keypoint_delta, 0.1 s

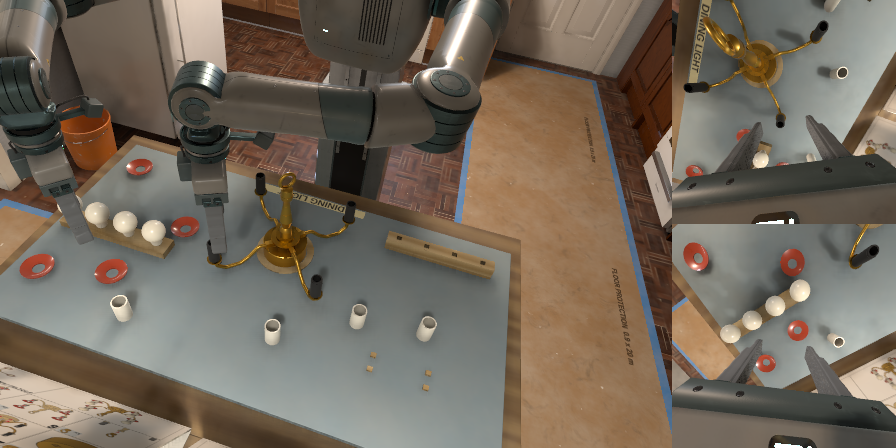R -389 616 540, 1 100 1, 56 0 -83, 80. L -145 602 532, 0 100 0, 22 0 -98, 80. Base. Camera 757, 8 73 68, 99 -10 0

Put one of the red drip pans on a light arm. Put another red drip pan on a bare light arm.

R439538489498500499497501499 L454520555502501502494500500 B500500500
